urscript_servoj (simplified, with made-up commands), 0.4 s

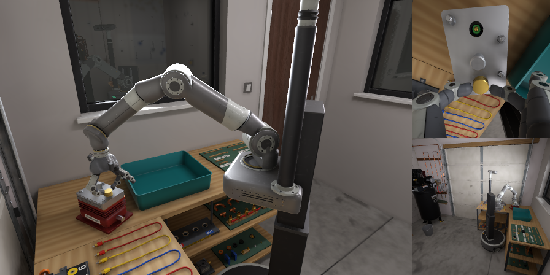R joints -31 49 -15 80 -3 63 97, 665 236 164, 0 0 -100, -20 -98 0, 33, tips 0 -30 158, 30 111 169, 0 26 160, -30 114 166. Torso joints 834. Base. Camera -89 884 753, 37 -86 -35, -92 -40 0
servoj([-0.5409, 0.8540, -0.2622, 1.3883, -0.0533, 1.0917, 1.6994])
rq_move(200)
set_thumb([0.000, -0.030, 0.158])
set_index([0.030, 0.111, 0.169])
set_middle([0.000, 0.026, 0.160])
set_ring([-0.030, 0.114, 0.166])
set_torso([0.834])
set_base([0.000, 0.000, 0.0000])

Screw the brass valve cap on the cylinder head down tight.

servoj([-0.4455, 0.8384, -0.1156, 1.3931, -0.1779, 1.0677, 1.1583])
rq_move(209)
set_thumb([0.000, -0.026, 0.156])
set_index([0.030, 0.124, 0.158])
set_middle([0.000, 0.021, 0.158])
set_ring([-0.030, 0.123, 0.159])
set_base([0.000, 0.000, 0.0002])
